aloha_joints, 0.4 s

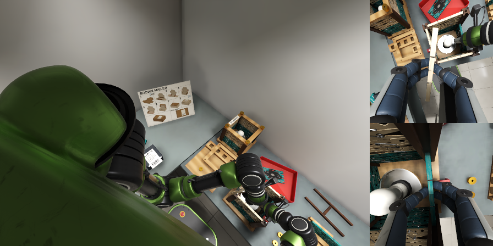R joints 12 -14 103 41 -83 78, 414 -218 102, 20 -3 -98, -13 -99 0, 5, tips 0 -12 146, 12 11 147, -12 10 147. L joints -43 0 130 26 -106 109, 363 -61 331, 35 1 -94, -48 -86 -19, 1, tips 0 9 144, 12 -9 146, -12 -9 146. Torso joints 798. Base. Camera 87 47 993, 44 38 -82, 66 -76 0
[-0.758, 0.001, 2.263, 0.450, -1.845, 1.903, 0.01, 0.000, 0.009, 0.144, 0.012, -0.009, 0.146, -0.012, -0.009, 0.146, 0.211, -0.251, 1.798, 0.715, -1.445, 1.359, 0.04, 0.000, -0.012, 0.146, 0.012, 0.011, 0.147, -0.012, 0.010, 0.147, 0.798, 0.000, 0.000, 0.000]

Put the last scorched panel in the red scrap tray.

[-0.758, 0.001, 2.264, 0.449, -1.846, 1.903, 0.00, 0.000, -0.025, 0.121, 0.012, 0.021, 0.127, -0.012, 0.020, 0.128, 0.213, -0.255, 1.817, 0.714, -1.458, 1.368, 0.00, 0.000, 0.026, 0.119, 0.012, -0.018, 0.130, -0.012, -0.020, 0.128, 0.798, 0.000, 0.000, 0.000]
